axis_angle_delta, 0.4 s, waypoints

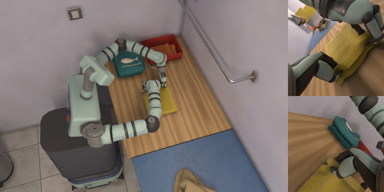R 486 142 829, 0 2 -100, -13 99 2, 5, tips 14 33 102, 18 51 105, 3 52 104. L 609 165 828, 0 3 -100, -13 99 3, 5, tips 14 -33 103, 17 -50 104, 3 -50 104. Base. Camera 249 -884 2265, 12 56 -82, 98 -22 0

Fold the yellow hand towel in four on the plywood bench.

right position: 0.1 -0.9 1.4; rotation: 0.95 0.31 -0.02 1.4; gripper: 0.0; thumb: 0.1 1.1 -0.4; index: -0.1 -1.0 -0.4; middle: 0.0 -0.4 -0.2
left position: 0.1 -0.8 1.4; rotation: 0.99 0.14 -0.01 1.6; gripper: 0.0; thumb: 0.1 -1.4 -0.5; index: 0.0 1.0 -0.4; middle: 0.0 0.4 -0.2
base: 0.0 0.0 0.0
